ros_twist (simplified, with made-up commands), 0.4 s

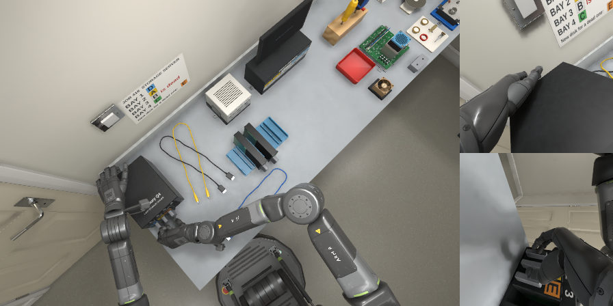R 504 151 59, 68 16 -72, -21 98 1, 39, tips 15 19 124, 24 74 125, 7 72 124, -10 40 66, -22 39 60. L 721 199 110, 30 -15 -94, -95 2 -30, 0, tips 65 -96 80, 23 -83 106, 5 -84 111, -13 -78 106, -32 -71 92. Base. Camera 420 -52 1069, 19 -12 -97, -54 -84 0

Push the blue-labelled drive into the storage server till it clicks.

right_twist: {linear: {x: -0.028, y: -0.001, z: 0.000}, angular: {x: 0.00, y: 0.00, z: 0.00}}
right_gripper: {position: 0.032}
right_thumb: {thumb_x: 0.003, thumb_y: 0.021, thumb_z: -0.003}
right_index: {index_x: 0.000, index_y: -0.009, index_z: 0.000}
right_middle: {middle_x: 0.010, middle_y: -0.027, middle_z: -0.010}
right_ring: {ring_x: 0.000, ring_y: 0.000, ring_z: -0.003}
right_little: {little_x: 0.000, little_y: -0.001, little_z: -0.003}
left_twist: {linear: {x: 0.012, y: 0.004, z: -0.001}, angular: {x: 0.00, y: 0.00, z: 0.00}}
left_gripper: {position: 0.000}
left_thumb: {thumb_x: 0.000, thumb_y: 0.000, thumb_z: 0.000}
left_index: {index_x: 0.000, index_y: 0.005, index_z: -0.003}
left_middle: {middle_x: 0.000, middle_y: 0.000, middle_z: 0.000}
left_ring: {ring_x: 0.000, ring_y: 0.000, ring_z: 0.000}
left_little: {little_x: 0.000, little_y: 0.004, little_z: -0.001}
cmd_vel: {linear: {x: 0.000, y: 0.000}, angular: {z: 0.000}}
